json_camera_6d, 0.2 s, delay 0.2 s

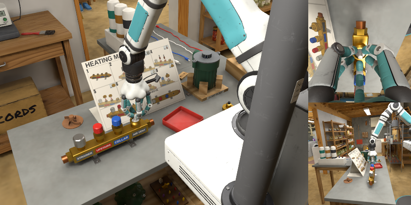R -67 37 1069, 3 80 59, -36 56 -75, 26, tips 0 -21 146, 20 -6 146, 12 17 146, -12 17 146, -20 -7 147. Base. Camera 783, -4 -81 -59
{"arm": {"position": [-0.067, 0.037, 1.069], "rotation": [0.933, 0.194, -0.304, -0.359, 0.562, -0.745], "gripper": 0.026, "thumb": [0.000, -0.021, 0.146], "index": [0.020, -0.006, 0.146], "middle": [0.012, 0.017, 0.146], "ring": [-0.012, 0.017, 0.146], "little": [-0.020, -0.007, 0.147]}, "base": [0.000, 0.000, 0.000]}

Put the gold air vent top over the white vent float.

{"arm": {"position": [0.011, 0.009, 1.086], "rotation": [0.926, 0.287, -0.245, -0.374, 0.618, -0.692], "gripper": 0.042, "thumb": [0.000, -0.029, 0.146], "index": [0.027, -0.008, 0.146], "middle": [0.017, 0.024, 0.146], "ring": [-0.017, 0.023, 0.146], "little": [-0.028, -0.009, 0.147]}, "base": [0.000, 0.000, 0.000]}
